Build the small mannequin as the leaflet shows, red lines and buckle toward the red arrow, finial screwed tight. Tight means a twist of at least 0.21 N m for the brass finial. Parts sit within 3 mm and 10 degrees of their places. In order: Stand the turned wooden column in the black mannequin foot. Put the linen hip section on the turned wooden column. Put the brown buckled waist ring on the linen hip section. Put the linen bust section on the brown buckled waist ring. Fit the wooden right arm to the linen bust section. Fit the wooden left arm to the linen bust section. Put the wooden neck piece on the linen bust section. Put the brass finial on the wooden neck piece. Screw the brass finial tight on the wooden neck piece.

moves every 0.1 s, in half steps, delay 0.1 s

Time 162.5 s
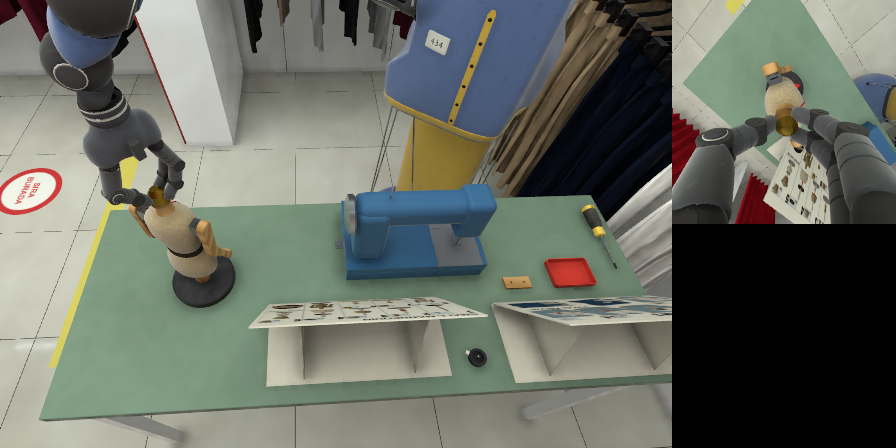C555 R417636361499600501573500569016t500480676i515518677m485519677e434542470

R504496502500590502500e500510492
R504496502498590500500e502504492
R504496500498592500500e500504496
R504496502498592502500e500504494
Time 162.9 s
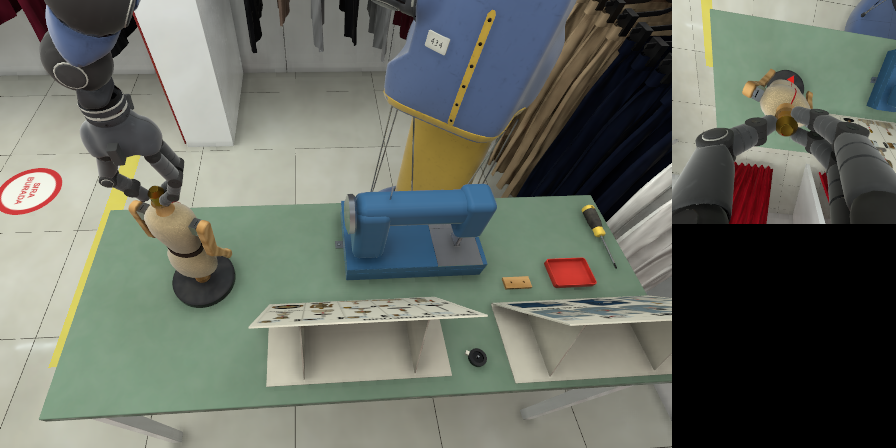C555 R417636362499600501600501504016t500481676i515518677m485519677e433543470

R504496500500590502500e502504496
R504496500498588500500e500506494
R506496500498590502500e500504496
R506496500500592502500e500506494
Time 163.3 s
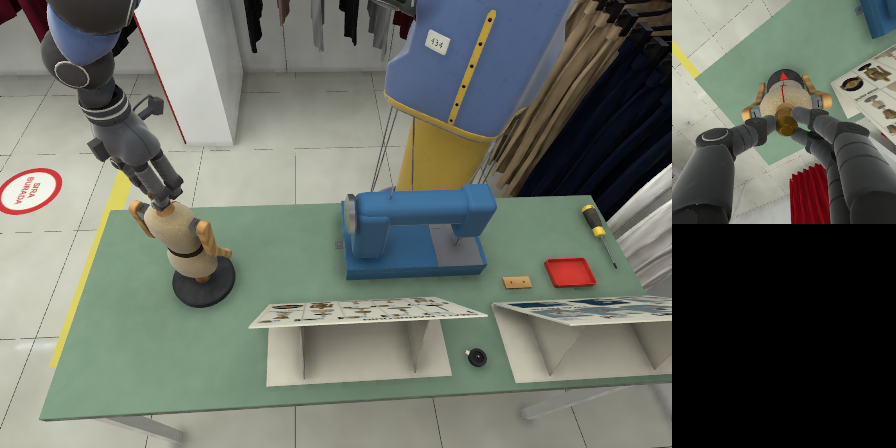C555 R417636362500600501579501439016t500480676i515518677m485519677e433543470

R504496500500592500500e500506492
R504496500498592500500e500506494
R504496500498590502500e500504496
R504496500498590502500e502504492
